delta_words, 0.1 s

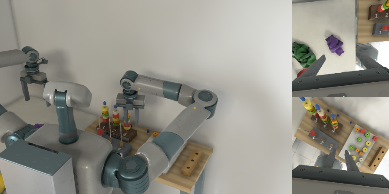R -61 896 1345, 2 98 18, 99 1 -12, 37. L -556 860 1491, 0 100 0, 92 0 -40, 128. Base. Camera 1090, 0 49 87, 100 -1 0

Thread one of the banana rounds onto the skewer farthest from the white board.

R right 43 down 42 near 25 ccw 5 L right 0 tipaway 0 B500500500
